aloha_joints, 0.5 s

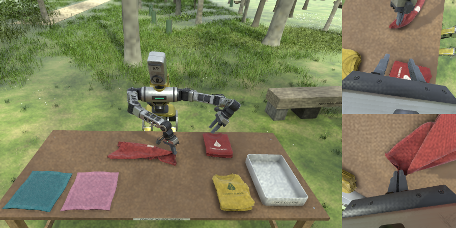R joints 100 -6 -105 50 -69 65 101, 553 115 803, 15 30 -94, -71 -63 -31, 2. L joints 102 56 -75 57 -62 105 -77, 508 357 969, 8 -57 -82, -100 -2 -8, 51. Torso joints 226. Base. Camera 1615 49 1803, -84 3 -54, 2 100 2
[1.778, 0.971, -1.303, 0.992, -1.087, 1.841, -1.346, 0.46, 1.739, -0.112, -1.833, 0.876, -1.202, 1.133, 1.761, 0.02, 0.226, 0.000, 0.000, 0.000]

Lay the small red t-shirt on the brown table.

[1.778, 0.971, -1.302, 0.991, -1.086, 1.841, -1.347, 0.46, 1.664, -0.228, -1.835, 0.707, -1.205, 1.128, 1.675, 0.00, 0.226, 0.000, 0.000, 0.000]
